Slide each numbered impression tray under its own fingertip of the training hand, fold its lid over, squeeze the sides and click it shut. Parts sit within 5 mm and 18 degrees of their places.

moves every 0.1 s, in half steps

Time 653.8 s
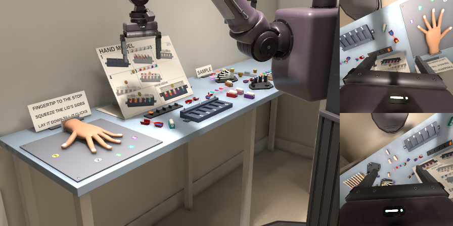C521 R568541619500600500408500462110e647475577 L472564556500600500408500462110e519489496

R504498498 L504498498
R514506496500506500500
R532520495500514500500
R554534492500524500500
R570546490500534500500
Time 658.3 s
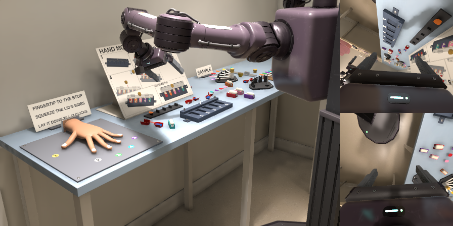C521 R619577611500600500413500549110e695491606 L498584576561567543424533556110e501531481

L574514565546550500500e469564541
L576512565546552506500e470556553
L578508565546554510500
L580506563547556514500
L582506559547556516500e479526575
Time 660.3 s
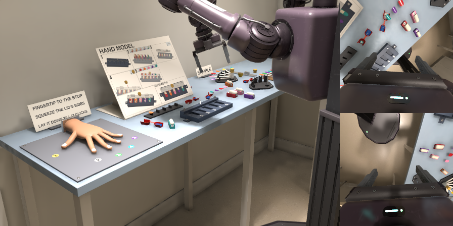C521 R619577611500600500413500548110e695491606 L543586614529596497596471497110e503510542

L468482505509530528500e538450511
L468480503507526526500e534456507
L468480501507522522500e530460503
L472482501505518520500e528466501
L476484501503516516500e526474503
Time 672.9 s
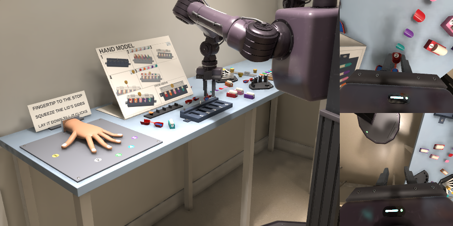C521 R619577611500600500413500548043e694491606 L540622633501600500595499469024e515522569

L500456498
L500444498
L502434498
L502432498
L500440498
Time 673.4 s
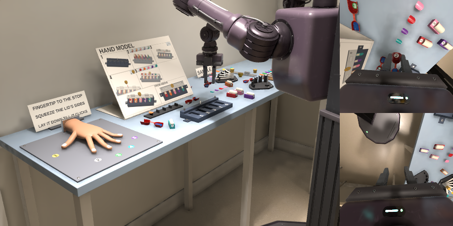C521 R619577611500600500413500548043e694491606 L540606633501600500595499468024e515515565

L500454498
L500476498
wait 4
L502498498
hold
hold
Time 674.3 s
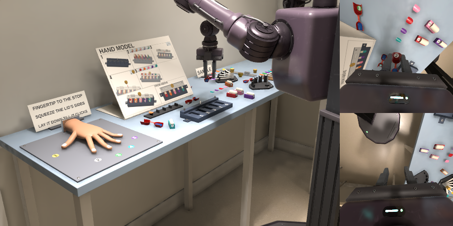C521 R619577611500600500413500548043e694491606 L540602633501600500595499469024e516512564

hold
R493510518500508500497
R483522543500516500500
R476534563500524500500
R471540577502530500500
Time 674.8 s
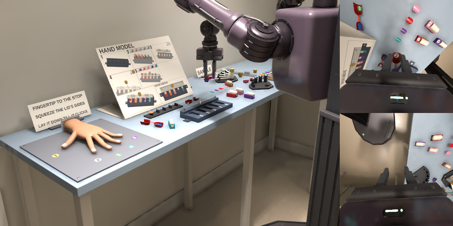C521 R615583622500600499420501561040e689492610 L540602633501600500595499469024e516512564

R467544585502532500500
R465546587502532500500e441522536
R465548587502534500500e439524532
R465546587502534502500
R469542581502532502500
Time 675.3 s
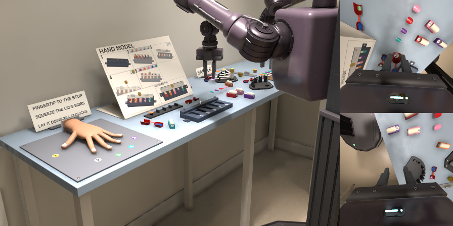C521 R605596646500600500443501582040e674499620 L540602633501600500595499469024e516512564

R472536571502528502500e453548536
R480526553502520500500e465544529
R487518534500512500500e473528517
R494508514500506502500
R500500502
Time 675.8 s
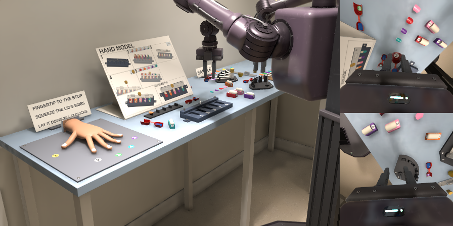C521 R601602657500600499455501590040e666507626 L540602633501600500595499469024e516512564

R500498498502500500500
R500498498
B500501501
B500505508
B500514522
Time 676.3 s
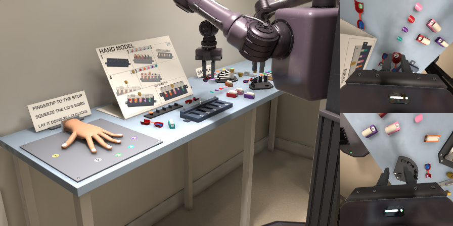C521 R598602657500600500454500589040e664507626 L538602631500600500595500470024e515512563

B499524538
B498532552
B498538562
B498542567
L504498498 B498542568
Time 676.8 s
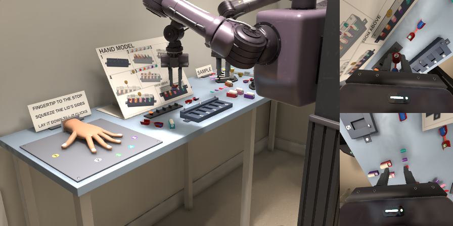C521 R551602638500600500435500576040e626507623 L497602600501600500600499492024e493512531

B497540566
B497537560
B498531550
B499523537
B500513523
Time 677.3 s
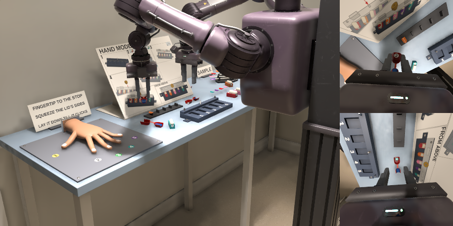C521 R515602613501600501422500562040e589507612 L470602565501600501599499511024e477512495

L506498506498500502500
hold
hold
hold
L498500492
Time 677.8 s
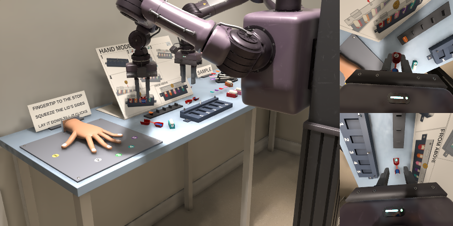C521 R515602614500600500422500562040e587507612 L470602566500600500599500512024e477512493

hold
hold
hold
R506514502
R506528504
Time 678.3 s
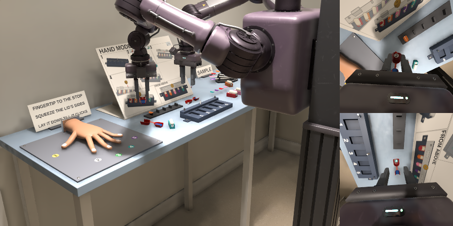C521 R515604613500600500422500562040e586508612 L470602565500600500599500512024e477512493

R508540504
R508550506e495536518
R508554506500498500500e493546520
R506554504
R504548500
